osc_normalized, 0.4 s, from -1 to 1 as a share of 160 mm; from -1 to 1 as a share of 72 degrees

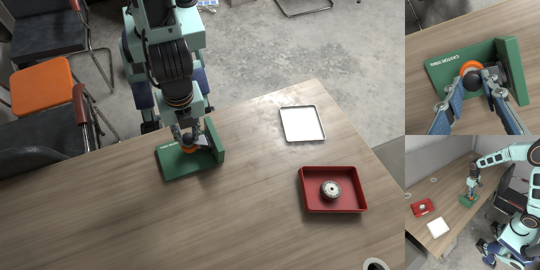R 477 13 100, 0 0 -100, -4 100 0, 30. Base. Camera 798 1 693, -47 8 -88, 25 97 -5

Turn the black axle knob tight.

[0.006, -0.001, -0.001, 0.000, -0.002, -0.681, 0.71, 0.000, 0.000, 0.000]
